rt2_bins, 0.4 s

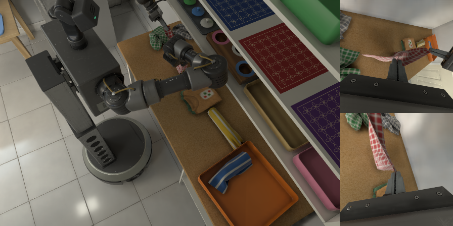R 520 -116 1091, 61 25 -75, 79 -22 57, 2. L 557 117 1090, 23 -70 -67, -54 -67 51, 2. Base. Camera -63 -752 2175, 27 35 -90, 82 -57 2

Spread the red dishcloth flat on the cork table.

0 113 130 96 134 140 133 255 113 130 97 130 141 126 254 128 128 128
